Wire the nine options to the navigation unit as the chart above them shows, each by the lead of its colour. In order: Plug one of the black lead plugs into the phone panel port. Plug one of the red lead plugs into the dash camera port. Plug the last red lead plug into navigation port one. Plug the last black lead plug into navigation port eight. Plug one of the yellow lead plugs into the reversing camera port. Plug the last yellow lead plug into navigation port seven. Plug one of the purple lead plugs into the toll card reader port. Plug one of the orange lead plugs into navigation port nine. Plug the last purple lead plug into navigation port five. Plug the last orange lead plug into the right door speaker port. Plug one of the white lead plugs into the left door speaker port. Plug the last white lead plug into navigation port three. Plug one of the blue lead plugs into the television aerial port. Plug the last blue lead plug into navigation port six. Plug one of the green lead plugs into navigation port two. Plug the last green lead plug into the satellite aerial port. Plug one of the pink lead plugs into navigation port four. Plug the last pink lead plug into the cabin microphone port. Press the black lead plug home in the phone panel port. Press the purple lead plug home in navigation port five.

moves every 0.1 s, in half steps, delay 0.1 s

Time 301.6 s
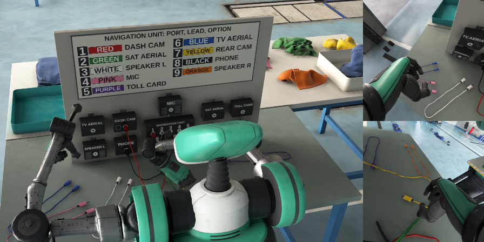C535 R509807586516594528587500451012t517528606i517566608m506544574r490540566l479539559e555737569 L410754561537591521587474459012t517472607i517434608m506456575r490460566l478461559e405736460

hold
hold
hold
R510510517502502499500e506514501
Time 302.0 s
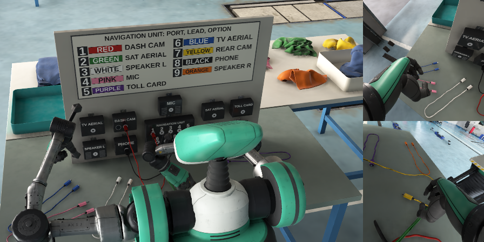C535 R510809586516594529587500451012t517528606i517566608m506544574r490540566l479539559e555741569 L410754561537591521587474459012t517472607i517434608m506456575r490460566l478461559e405736460

R520520534505502497500e510526502
R523526539505502497500e510530501
R518526534505502497500e506526500
R512528519e502526499
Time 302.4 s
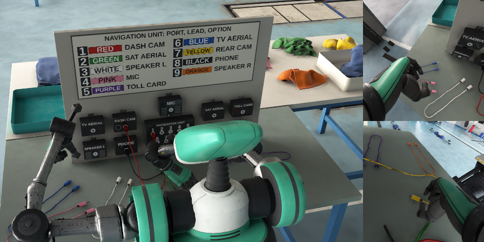C535 R513814593518593531587500450012t517528606i517566608m506544574r490540566l479539559e557745570 L410754561537591521587474459012t517472607i517434608m506456575r490460566l478461559e405736460

R504526507e501526496
R501516502
hold
hold
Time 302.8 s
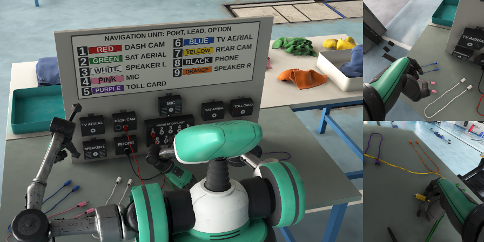C535 R514818595519593532586500450012t517528606i517566608m506544574r490540566l479539559e557750569 L410754561537591521587474459012t517472607i517434608m506456575r490460566l478461559e405736460

Rt500503500i500497500
Rt501505500i501495500
hold
Rt500503500i500495500
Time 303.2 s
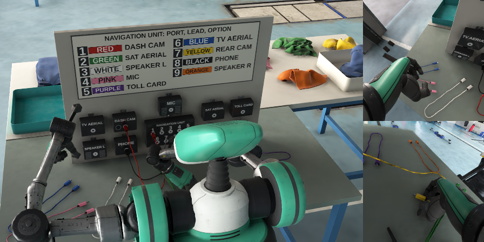C535 R514818595519593532586500450007t517531607i518563608m506544574r490540566l479539559e557750569 L410754561537591521587474459012t517472607i517434608m506456575r490460566l478461559e405736460

Ri500495500
Rt500501500i500495500
Rt500498499i500499499
Rt501506496i501494496m500500499r500500499l500500499
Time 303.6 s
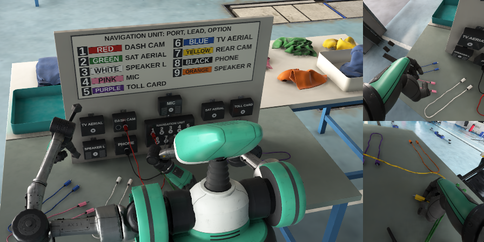C535 R514818595519593532586500450004t517532607i518558608m506544574r490540566l479539559e557750569 L410754561537591521587474459012t517472607i517434608m506456575r490460566l478461559e405736460

Rm500500497r500500497l501500497
Rt501504499i501496499
Ri501495498m500500497r500500497
Rt500504498m500500497r500500497l500501498
